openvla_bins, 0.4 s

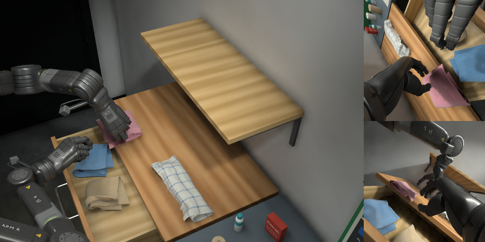R -307 96 1270, 50 11 86, 44 -89 -14, 22, tips 15 28 124, 23 65 125, 6 66 125, -10 40 66, -21 39 60. L -213 25 1330, 8 19 98, -54 -82 20, 27, tips 15 -26 124, 24 -68 125, 6 -68 126, -10 -40 67, -21 -39 59. Base. Camera 1771, -1 -73 -68

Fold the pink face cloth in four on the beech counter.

128 128 128 128 128 128 60 128 128 128 128 128 128 128 128 128 128 128 128 128 128 128 128 124 122 117 131 125 70 128 128 128 128 128 128 128 128 128 128 128 128 128 128 128 128 128 128
